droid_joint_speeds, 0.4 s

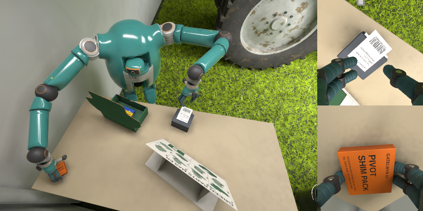R joints 58 67 -63 48 80 -66 -19, 512 -605 19, 8 -20 -98, 96 27 2, 71, tips 0 -46 146, 12 41 147, -12 42 147. L joints 87 70 -71 113 96 -87 -28, 418 221 202, 0 1 -100, 1 100 1, 39, tips 0 29 146, 12 -28 147, -12 -27 147. Torso joints 483. Base. Camera 834 -98 898, -53 18 -83, 32 95 0

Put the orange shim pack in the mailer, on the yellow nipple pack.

[0.05, 0.15, 0.04, 0.20, 0.00, -0.14, 0.06, 0.56, 0.000, 0.000, 0.000, 0.000, 0.000, 0.000, 0.000, 0.000, 0.000, 0.00, 0.00, 0.00, 0.00, 0.00, 0.00, 0.00, 0.69, 0.000, 0.000, 0.000, 0.000, 0.000, 0.000, 0.000, 0.000, 0.000, 0.000, 0.000, 0.000, 0.000]
